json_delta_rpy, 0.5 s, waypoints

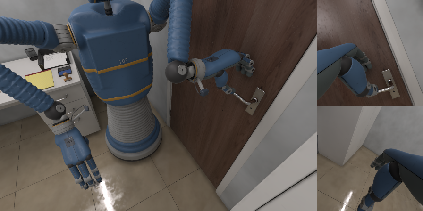R 568 -367 763, 5 4 -100, 100 4 5, 154, tips 26 -17 196, 37 167 198, 7 168 200, -22 168 194. L 708 343 1107, 17 66 -73, 9 -75 -66, 72, tips 27 -26 198, 37 -124 199, 7 -124 199, -22 -125 194. Camera 1064 -232 1541, -63 32 -70, 47 88 -2

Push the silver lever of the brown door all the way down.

{"right": {"position": {"x": -0.2, "y": 0.1, "z": -60.5}, "rotation": {"roll": -0.2, "pitch": 0.2, "yaw": -0.2}}, "left": {"position": {"x": -0.1, "y": -0.1, "z": -60.2}, "rotation": {"roll": 0.3, "pitch": -0.2, "yaw": 0.0}, "thumb": {"thumb_x": 0.2, "thumb_y": 0.1, "thumb_z": 0.0}, "index": {"index_x": 0.0, "index_y": 0.2, "index_z": -0.3}, "middle": {"middle_x": 0.0, "middle_y": -0.6, "middle_z": -0.2}, "ring": {"ring_x": 0.0, "ring_y": 0.2, "ring_z": 0.0}}}
